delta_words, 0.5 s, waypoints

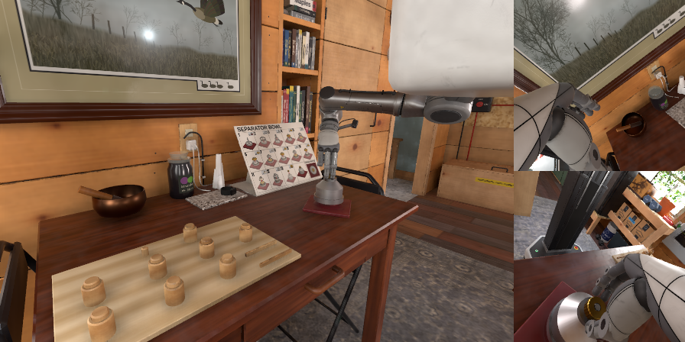R 249 226 834, -1 100 -1, -32 -1 -95, 38, tips 14 24 134, 26 78 135, 7 78 135, -11 43 71. L -289 -251 566, 0 100 0, 62 0 -79, 104, tips 9 10 133, 25 -112 135, 7 -113 135, -11 -113 131. Camera 351, 0 25 97, 100 0 0

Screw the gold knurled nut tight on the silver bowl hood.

R up 1 away 1 tipaway 0 close 9t501505500i500496500m500496500r500501500 L right 1 up 1 near 1 tipaway 0
